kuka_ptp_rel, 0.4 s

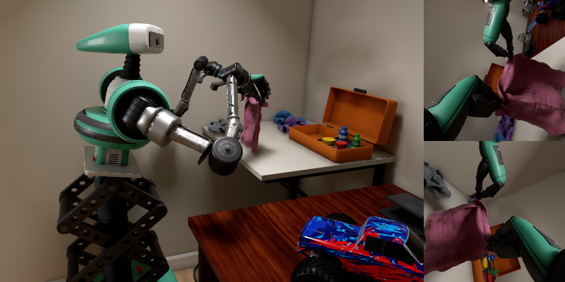R joints 69 36 -34 122 44 -76 1, 561 -74 228, 61 -1 -80, 54 74 40, 0, tips 14 41 125, 23 50 126, 5 45 124, -12 47 122, -28 49 110. L joints 57 18 -17 122 35 -88 -17, 561 85 229, 61 0 -80, -52 75 -40, 0, tips 14 -42 125, 22 -53 127, 4 -47 124, -13 -47 122, -27 -49 109. Torso joints 189. Base. Camera -102 -1298 498, 33 89 -31, 94 -35 1

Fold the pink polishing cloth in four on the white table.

R: PTP_REL {A1 -1.17, A2 -1.05, A3 -1.55, A4 -5.21, A5 0.55, A6 2.31, A7 -2.15}
R: GRIP(0.3)
L: PTP_REL {A1 -1.37, A2 -0.98, A3 -0.20, A4 -5.18, A5 0.07, A6 2.01, A7 -2.08}
L: GRIP(0.3)
